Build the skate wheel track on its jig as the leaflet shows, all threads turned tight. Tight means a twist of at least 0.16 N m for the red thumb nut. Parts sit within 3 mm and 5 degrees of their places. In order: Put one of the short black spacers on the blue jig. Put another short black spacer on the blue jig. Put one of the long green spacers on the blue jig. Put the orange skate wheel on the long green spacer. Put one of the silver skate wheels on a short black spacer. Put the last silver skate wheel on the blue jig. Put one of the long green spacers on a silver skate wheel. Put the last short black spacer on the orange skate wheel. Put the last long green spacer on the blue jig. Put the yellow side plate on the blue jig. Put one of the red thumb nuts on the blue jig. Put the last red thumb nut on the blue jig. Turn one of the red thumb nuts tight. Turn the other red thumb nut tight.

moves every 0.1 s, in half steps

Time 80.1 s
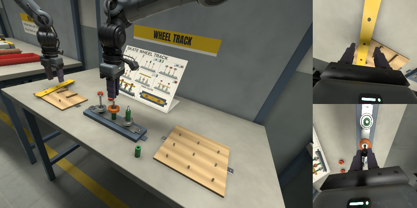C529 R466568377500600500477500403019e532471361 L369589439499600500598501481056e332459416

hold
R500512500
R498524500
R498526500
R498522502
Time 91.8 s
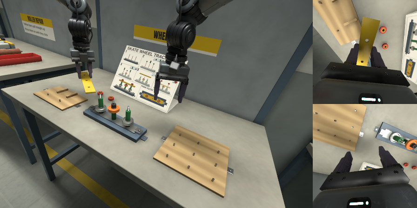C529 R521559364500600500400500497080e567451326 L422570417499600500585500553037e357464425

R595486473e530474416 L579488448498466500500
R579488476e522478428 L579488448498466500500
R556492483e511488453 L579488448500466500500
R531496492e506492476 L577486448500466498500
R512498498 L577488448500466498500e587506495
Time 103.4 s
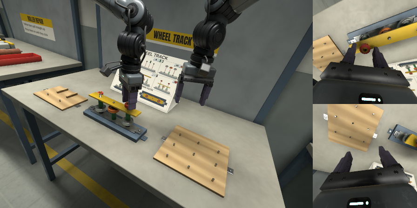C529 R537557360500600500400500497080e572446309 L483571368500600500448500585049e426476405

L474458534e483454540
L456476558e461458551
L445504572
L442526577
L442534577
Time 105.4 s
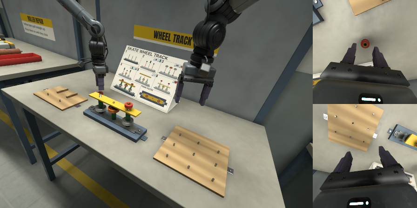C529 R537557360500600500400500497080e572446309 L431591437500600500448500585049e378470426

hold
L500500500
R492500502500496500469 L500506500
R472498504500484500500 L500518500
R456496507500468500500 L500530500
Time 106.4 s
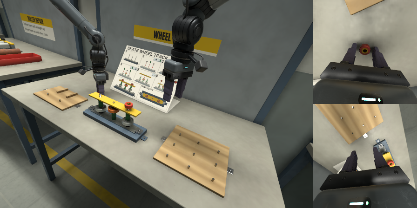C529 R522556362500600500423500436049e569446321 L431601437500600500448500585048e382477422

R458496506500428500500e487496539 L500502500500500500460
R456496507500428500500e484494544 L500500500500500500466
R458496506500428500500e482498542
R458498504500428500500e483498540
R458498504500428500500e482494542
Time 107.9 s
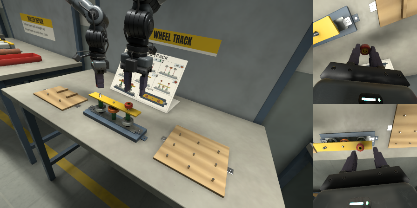C529 R487558367500600500596500471049e548445357 L440576412500600501448500585030e379466427

R476534503500428500500e480538512 L534452405498500500500
R482540502500428500500e484536509 L535456407
R486544503500428502500e488542500 L535460409
R492546502500438502500e491538498 L529472419
R496542501500460500500e493534497 L519496443
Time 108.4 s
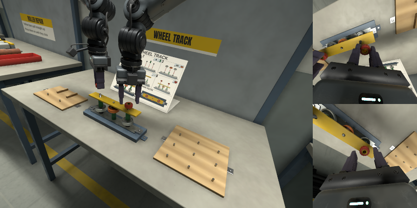C529 R483569367500600500594500533049e543455359 L449566388500600500448500585030e391467425

R498532500502480500500e496532493 L510510469
R498516500e503516493 L504508489
Re502504498
hold
hold
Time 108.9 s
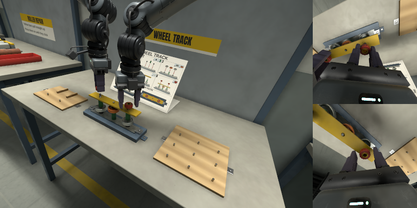C529 R483573368500600501592500538049e543459358 L449568386500600500448500585030e394469424

R500500498500500500487 L500508500
R500500498500500500460 L500514500
R500500498500500500460 L500518500
R500500500500500500460 L500518502
L500516500
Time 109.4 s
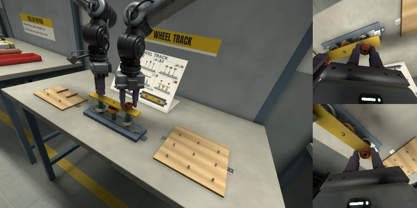C529 R483573367500600501592500538031e543459358 L450572386500600500448500585030e394471423

R500500500500500500464 L498514500
L498510500
hold
hold
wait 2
R500500500498546500500 L500502500500544500500
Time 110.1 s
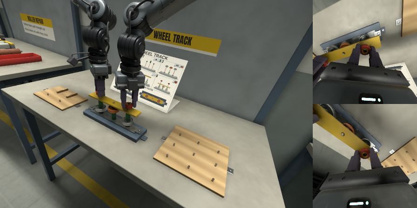C529 R483573367500600501594500534030e543459358 L449573386500600500452500588029e394472423

R500500500498594500500 L500502500500588500500e522472506
R500500500500610500500 L500502500500604500500
R500500500500610500500 L500502500500606500500
R500500500500610502500 L500502500500606500500e529468502
R500500500500610502500 L500502500500606500500
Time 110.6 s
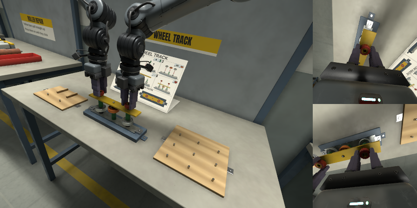C529 R483573367500600500583500445030e546467351 L450573386500600500537500593029e400464424

R500500500500610500500e506524480 L500502500500606500500
R500500500500610500500 L500502500500604500500
R500500500500610502500 L500502500502604500500e516484499
R500500500500610502500 L500502500502606500500e510492498
R502500500500610500500 L500502502500606500500e504498499
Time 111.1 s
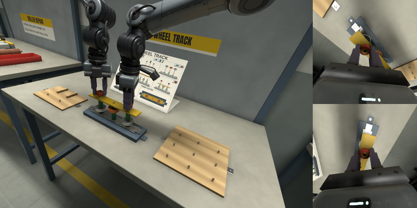C529 R483573367500600500483500401030e547474345 L449573385500600500600500509029e405458424

R502500500500610500500 L500502502500604500500e498502500
R502500498500610500500 L500502502502604500500e502500500
R502500498500610500500 L500502502502604500500e500500500
R502500498500610500500e500514488 L500502502500606500500e500500500
R500500498500608500511e502498500 L500504502500606500511e500502500
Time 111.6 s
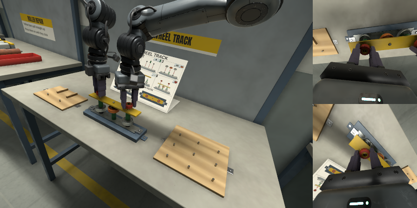C529 R483573368500600500406500465030e547480341 L449573386500600500561500421029e406458424

R500500498500610500500 L500504502502604500500e498504500
R500500498500594500500 L500504500500590500500e498504500
R500500498500516502500 L502504500500514500500
R500500500500434502500e502482512 L502502500500434500500
R500500500500398500500 L500502500500396500500
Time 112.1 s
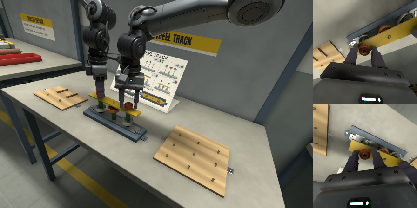C529 R483573367500600500401500489041e548480341 L450573385500600500542500409040e403461425

R498500502500390500500 L498500502500390500500
R500500498500390500500 L500500500500390500500
R500500500500390500500e498474523 L502500500500390500500
R500500500500390500500 L502500500500390500500
R500498502502390500500 L498500500502390500500e485520495
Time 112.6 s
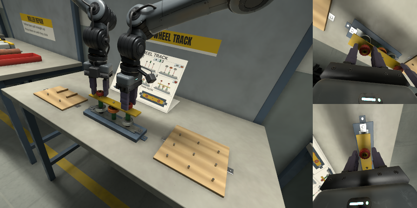C529 R483573367500600500460500409041e547473346 L449573386500600500600500492040e395471423

R500500500502390500500 L500500500500390500500
R500500500500390500500e493472524 L500500500500392500500e484522493
R500500500500390498500 L500500500500390500500
R500500500500392500500 L502500500500390500500
R500500498500392500500e492472522 L500500498500390500500e486526491
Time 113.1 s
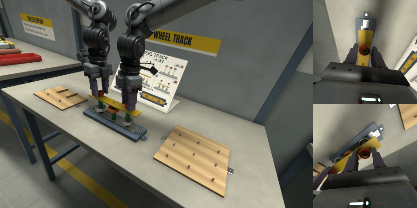C529 R483573367500600500567500426041e546466352 L449574386500600500548500588040e391478421

R502500500502390500500 L500500500500390500500e493512495
R500500502500390500500 L500500502500390500500e502496502
R500500500500390500460 L500500500500390500460e500500500
R500500500500390500500e495490507 L500500500500392500500e498502500
R500500498500398500500 L500500498500398500500e498502500
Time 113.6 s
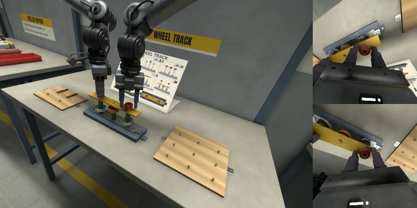C529 R483573367500600500599500511041e543460358 L449573386500600500458500591040e390479420

R500500500500438500500 L500500500500436500500
R500498502500486500500 L500500500500486500500
R498500500500542500500 L500500500500544500500
R498500500500588500500 L500500500500588500500e515474511
R500500500500608500500 L500500500500606500500
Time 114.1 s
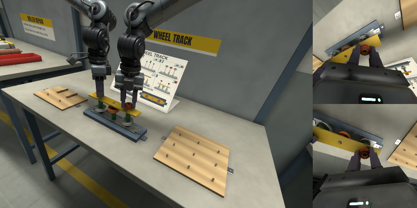C529 R483573367500600500600500505030e544461356 L449573386500600500463500593029e391477421

R500500500500610500500 L500502500500610500500
R500500500500610500500 L500502500500610500500
R500500500500610500500e508526478 L500502500500610500500
R500500500500610500500 L500502500500610500500
R500500500500610500500 L500502500500610500500
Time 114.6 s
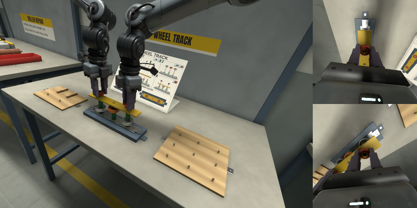C529 R483573367500600500554500416030e546469350 L449573386500600500562500578029e396469423

R502500500500610502500e507518482 L500502500500610500500
R502500500500610502500 L500502500500610500500
R502500500500610500500e503516485 L500502500500610500500
R502500500500610500500 L500502500502610500500
R502500498500610500500 L500502500502610500500
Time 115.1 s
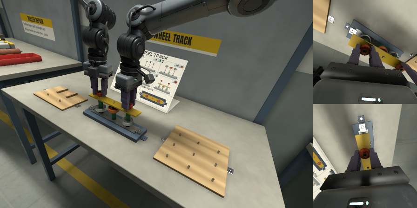C529 R483573368500600500445500416030e547475345 L449573386500600500597500475029e403461425

R502500498500610500500e502522481 L500502500500610500500
R502500498500610502500 L500502500502610500500e512492498
R502500498500610502511 L500502500502610500511e500502500
R500500498498610500500 L500502500500610500500e498502500
R500500498498602500500 L500502500500602500500e502498500
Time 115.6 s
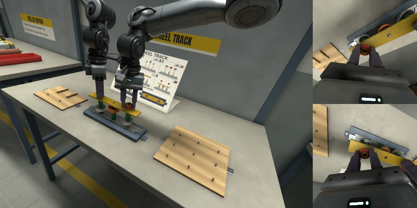C529 R483573367500600500400500505036e547481340 L449574386500600500528500404029e406458424

R500500498500564502500 L500502500502564500500
hold
L502500500500504500500
hold
hold
hold
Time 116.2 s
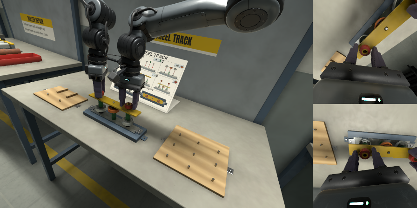C529 R483573367500600500403500524041e547483338 L449574386500600500509500400040e407457424

R500500500500454500500 L500500500500452500500
R500500500500408500500 L500500500500406500500
R500500500500392500500e500476522 L498500500500392500500
R500500498500390500500 L500500500500390500500
R500498500500390500500 L500500500500390500500
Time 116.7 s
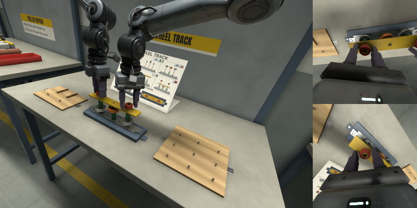C529 R483573367500600500413500450041e548478342 L449574386500600500576500435040e400465424

R500500500500390500500 L500500500500390500500
R498500500502390500500e496474523 L500500500500390500500
R500500500502390500500 L500502500500390500500
R500500500500390500500 L502502500500390500500e482526491
R500500498500390498500 L500500500500390500500
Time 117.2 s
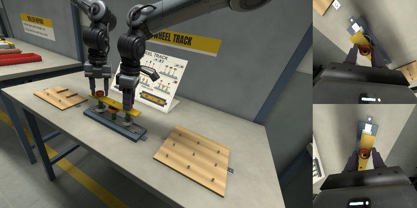C529 R483573367499600500500500400041e547472347 L449574386500600500594500533040e393474422

R500500500500390500500 L500500500500392500500
R500500500500390500500e494472524 L500500498500392500500
R502500500500390500500 L500500500500390500500e493512495
R500500502500390500500 L500500502500390500500e498502500
R500500502500392500500 L500500502500390500500e500500500
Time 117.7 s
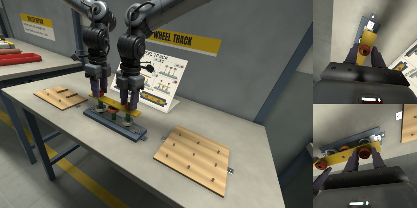C529 R483573367500600500587500450041e545464354 L449574386500600500519500598040e390479420

R500500498500390500460 L500500498500390500460e500502498
R500498500502390500500 L500500500500390500500
R500500500500398500500e499494504 L500500500500398500500
R500500498500436500500 L500500498500436500500
R500500498500486500500 L502500498500486500500
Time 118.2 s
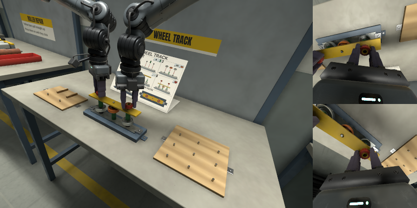C529 R483573367500600500594500534031e543460357 L449574386500600500437500578030e388482418

R500500498500544500500 L500500500500544500500e508484509
R500500498500588500500 L500500500500588500500
R500500498500608500500 L500500500500606500500
R500500498500612500500 L500500500500610500500e519470513
R500500498498612502500 L500500500500610500500
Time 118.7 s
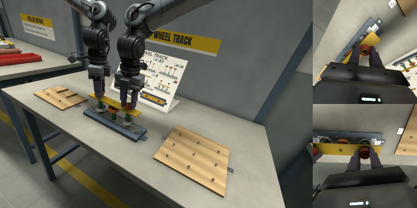C529 R483573367500600500593500464030e546466352 L449574386500600500504500600029e392477421

R500500498500612502500e508524478 L500500500500610500500
R500500498500612500500 L500500500500610500500
R500500498500610500500 L500500500500610500500e524466509
R500500498500612502500e505514485 L500500500500610500500
R500500498500612502500 L500500500500610500500
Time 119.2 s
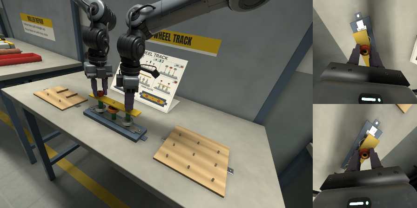C529 R483573367500600500516500401030e547472347 L449574386500600500589500547029e398468424

R500500498500612500500 L500500500500610500500
R500500500500610500500 L500500500500610500500e529466502
R500500500500610502500 L500500500500610500500
R500500500500610502500e502520481 L500500500502610500500
R500500500500610500500 L500500500502610500500e518482498
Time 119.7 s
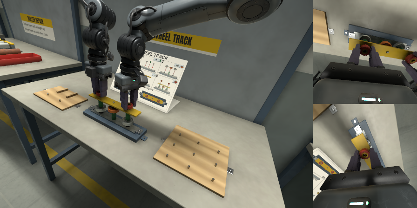C529 R483573367500600501422500438030e547479342 L449574386500600500584500447029e405459424

R500500500498610500511 L500500500500610500511e508494498
R500500500500610502500e501504494 L500500500500610500500e502500500
R500500500500596502500 L500500500500594500500e500500500
R500500500500518500500 L500500500500516500500
R500500498500434500500e501484514 L500500500500436500500
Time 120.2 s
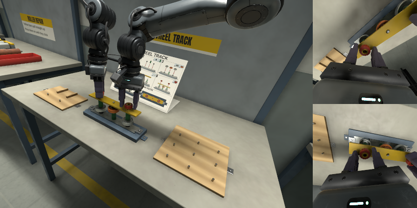C529 R483573367500600500400500508041e547481340 L450574386500600500526500403040e405459424

R500500500500396500500 L500500500500398500500
R500500502500390500500 L500500500500390500500
R498500498500390500500e498474521 L500502500500390500500
R500498500500390500500 L500502502500390500500
R500498502500390500500 L502500500500390500500
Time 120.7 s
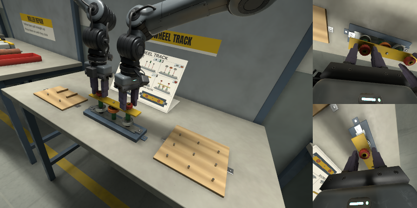C529 R483573367500600500441500419041e547474346 L449574386500600500596500471040e397469424

R500500500500390500500 L500500500500390500500e484526493
R500500498500390500500 L500500500500390500500e491516496
R500500500500390500500 L500500500500390500500
R500500500500390500500 L500500500500390500500
R500500500500390500500 L500500500500390500500
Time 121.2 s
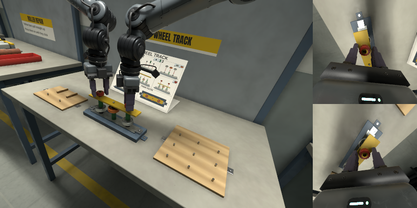C529 R483573367500600500541500409041e546468351 L449574386500600500573500568040e392476421

R500500500500390500500 L500500500500390500500e485524489
R500500502502390500500 L500500500500390500500e493514493
R500500500500390500500 L500500500500390500500e500502500
R500500500500390500460 L500500500500390500460e500500500
R500498500500390500500e496488509 L500500500500390500500
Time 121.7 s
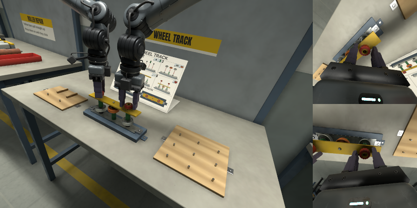C529 R483573367500600500600500490041e543460357 L449574386500600500477500597040e390479420

R500500500500398500500 L500500500500398500500
R500502498500438500500 L500500498498438500500
R500500500500478500500 L500500500500478500500
L500500500
hold
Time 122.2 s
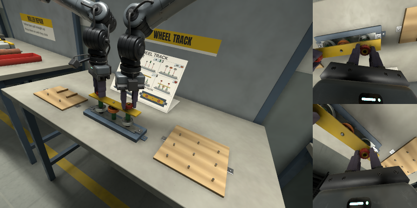C529 R483573367500600500592500538030e542459358 L449574386500600500434500575030e388483418

hold
hold
R498500500500548500500 L500500500500546500500e508484509
R498500500500594500500 L500500500500594500500
R498500500500608500500 L500500500500610500500
R500500500500610500500 L500500500500610500500e517470513
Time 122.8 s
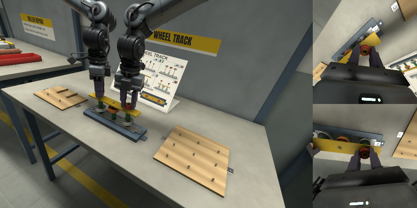C529 R483573367500600500596500474030e544464355 L449574386500600500494500600030e390479420

R500500500500610500500 L500500500500610500500
R500500500500610500500 L500500500500610500500
R500500500500610500500 L500500500500610500500e522468510
R500500500500610500500 L500500500500610500500
R502500500500610500500e506522478 L500500500500610500500
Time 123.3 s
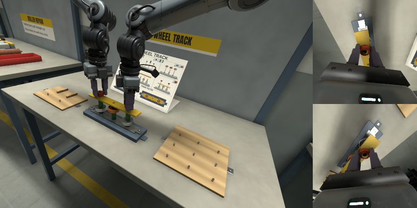C529 R483573367500600500525500403030e547472347 L449574386500600500583500555030e396470423

R502500500500610500500 L500500500500610500500
R502500500500610500500 L500500500500610500500e528464507
R502500500500610500500 L500500500500610500500
R502500498500610500500e502520481 L500500500500610500500
R502500498500610500500 L500500500502610500500
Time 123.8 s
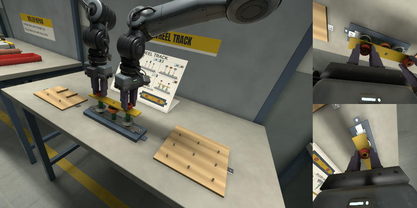C529 R483573368500600500429500430030e547479342 L449574386500600500590500455030e403461424

R502500498500610500500 L500500500502610500500e516482499
R502500498500610500511e501502496 L500500500500610500511e508490500
R502500498500610500500e502498500 L500500500500610500500e504496499
R500500498500596500500 L500500500502594500500e492512500
R500500498500518500500 L500500500500516500500
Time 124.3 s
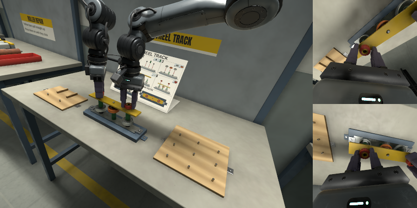C529 R483573368500600500401500512030e547481340 L449574386500600500521500402038e405459424

R500500498500434500500 L500500500500434500500
R500500500500396500500e504476520 L502500500500398500500
R500500500500390500500 L500500500500390500500
R500500500500390500500 L500500502500390500500
R498500498500390500500e498476521 L500502500500390500500
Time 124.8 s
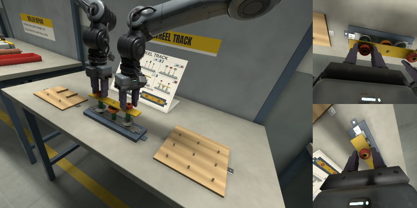C529 R483574367500600500433500426041e547477343 L449574386500600500592500461041e397468424

R500500500500390500500 L500502500500390500500e480526494
R500498500500390500500 L500500500500390500500e487520494
R500500500500390500500 L502500500500390500500
R500500500500390500500 L500500500500390500500
R500500500500390500500e493470524 L498500500500390500500
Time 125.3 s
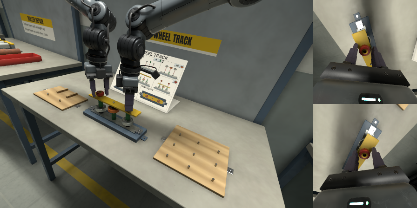C529 R483574367500600500521500402041e547470349 L449574386500600500585500552041e392476421

R500500500500390500500 L500500500500392500500
R500500500500390500500 L500500500500392500500e490518492
R500500500500390500500 L500500498500390500500e500504500
R500498500500390500500e487468527 L502500500500390500500e500502500
R500498502502392500460 L502500500500390500460e500502498
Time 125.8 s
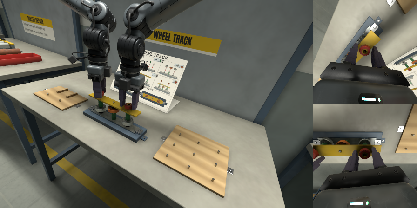C529 R483573367500600500598500479041e543462356 L449574386500600500488500599041e389480420

R500500500500390500500e495488507 L500500500500390500500e500496502
R500500498500398500500e504502497 L500500500500398500500
R500500498500436500500 L500500500500436500500
R498500500500486500500e505508493 L498500498500486500500
R498500500500544500500 L500500498500544500500
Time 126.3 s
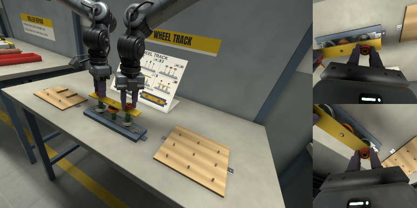C529 R483573367500600500595500531030e543461357 L450574386500600501439500579030e389481419

R500500500500588502500 L500500498500588500500e515474513
R500500500500606502500 L500500498500606500500
R500500500500610500500 L498500500500610500500
R500500500500612500500 L498500500500610500500e520468510
R500500500500610502500 L498500500500610502500e518474509
